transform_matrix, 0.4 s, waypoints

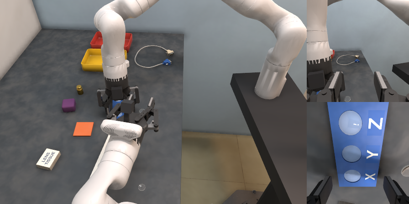R 663 -185 28, -1 18 -98, -100 -5 0, 76. L 589 -56 186, -29 -96 -3, -96 29 0, 50. Camera 580 444 687, -4 -71 -71, -100 6 -1
right matrix: 0.050 -0.999 -0.010 0.663 -0.983 -0.051 0.175 -0.185 -0.176 0.002 -0.984 0.028; gripper: 0.076
left matrix: -0.006 -0.958 -0.285 0.589 -0.032 0.285 -0.958 -0.056 0.999 0.004 -0.032 0.186; gripper: 0.050

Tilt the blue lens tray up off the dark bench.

right matrix: 0.041 -0.999 -0.009 0.663 -0.984 -0.042 0.175 -0.185 -0.176 0.002 -0.984 0.023
